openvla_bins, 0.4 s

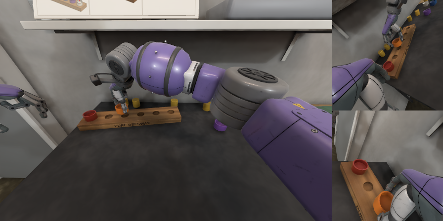R -186 -14 467, 0 82 57, -61 -45 65, 42, tips 15 17 124, 24 74 126, 6 73 125, -10 42 56. L -424 29 330, 0 82 57, -58 46 -67, 67, tips 15 -6 125, 24 -87 125, 6 -88 125, -10 -40 66. Base. Head 0 35. Camera 335, 0 -82 -57

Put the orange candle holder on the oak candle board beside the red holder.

84 135 131 129 123 126 72 128 128 128 128 128 128 128 128 128 128 128 128 128 128 128 128 128 128 178 128 128 128 128 128 128 128 128 128 128 128 128 128 128 128 128 128
